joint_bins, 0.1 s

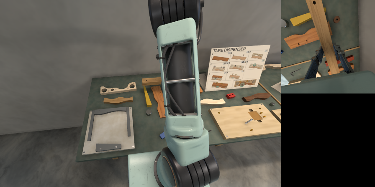R joints -11 36 -33 99 27 49 57, 543 -116 128, 7 0 -100, 100 0 7, 40. Torso joints 430. Base. Camera -4 126 680, 62 -7 -78, -11 -99 0

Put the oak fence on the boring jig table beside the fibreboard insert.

137 127 128 130 128 129 118 46 128 128 128 128
